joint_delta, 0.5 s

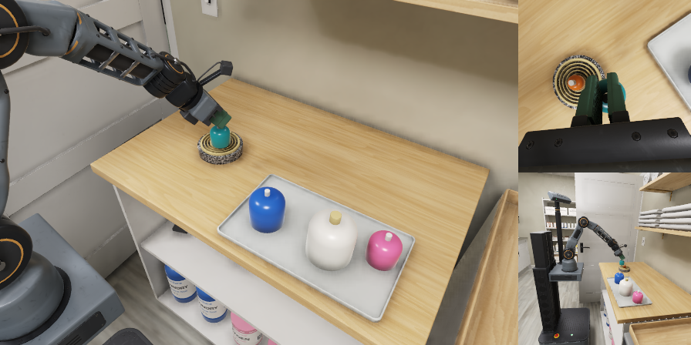R joints -7 19 111 -54 22 -107, 589 12 160, 60 -23 -77, -34 -94 1, 11. Torso joints 526. Camera 80 -529 648, 57 47 -67, 64 -77 0

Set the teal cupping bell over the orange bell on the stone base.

R485525468510510497489
